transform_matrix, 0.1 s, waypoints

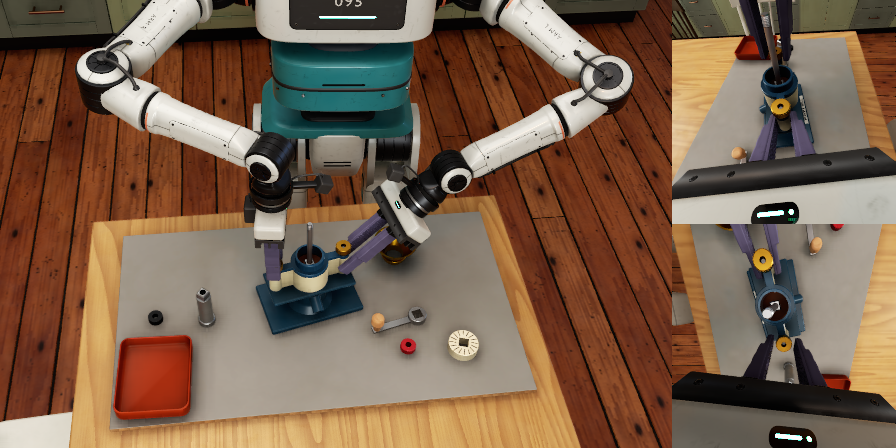R 464 -133 149, 0 0 -100, 100 -7 0, 37. L 424 -7 104, 23 -71 -66, -95 -30 0, 22. Base. Camera 1342 -95 1254, -66 5 -75, 4 100 3
right matrix: 0.067 0.998 0.001 0.464 0.998 -0.067 0.000 -0.133 0.000 0.001 -1.000 0.149; gripper: 0.037
left matrix: 0.201 -0.953 0.227 0.424 -0.633 -0.303 -0.713 -0.007 0.748 0.000 -0.664 0.104; gripper: 0.022
base: 0.000 0.000 0.000

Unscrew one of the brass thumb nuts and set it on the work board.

right matrix: 0.188 0.982 0.001 0.464 0.982 -0.188 0.000 -0.133 0.000 0.001 -1.000 0.149; gripper: 0.000
left matrix: 0.202 -0.952 0.230 0.424 -0.630 -0.306 -0.714 -0.007 0.750 0.000 -0.661 0.104; gripper: 0.000
base: 0.000 0.000 0.001
